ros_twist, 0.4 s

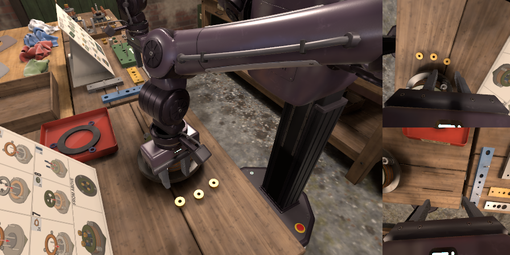R 408 -307 172, 0 1 -100, 18 -98 -1, 80. L 484 119 112, 0 0 -100, 98 19 0, 42. Base. Camera 574 424 537, -30 -68 -66, -90 44 -5

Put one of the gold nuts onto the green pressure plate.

right_twist: {linear: {x: 0.001, y: -0.001, z: -0.001}, angular: {x: 0.00, y: 0.00, z: 0.00}}
right_gripper: {position: 0.080}
left_twist: {linear: {x: 0.002, y: 0.011, z: -0.151}, angular: {x: 0.01, y: 0.01, z: 0.25}}
left_gripper: {position: 0.042}
cmd_vel: {linear: {x: 0.000, y: 0.000}, angular: {z: 0.000}}
